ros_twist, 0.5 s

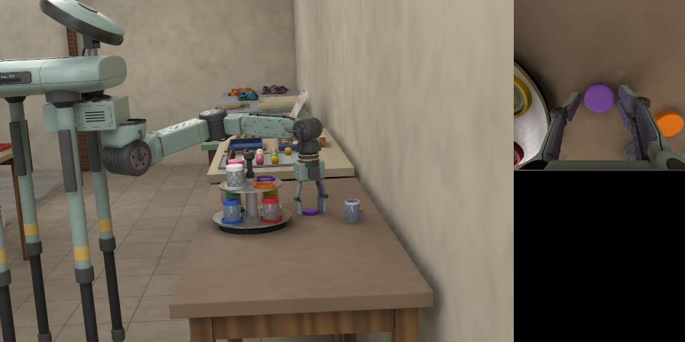R 768 54 20, 0 0 -100, 94 33 0, 62. Base. Camera 639 -1888 539, -2 98 -20, 100 1 -5

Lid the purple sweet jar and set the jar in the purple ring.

twist: {linear: {x: 0.000, y: 0.000, z: -0.001}, angular: {x: 0.00, y: 0.00, z: 0.00}}
gripper: {position: 0.021}
cmd_vel: {linear: {x: 0.000, y: 0.000}, angular: {z: 0.000}}
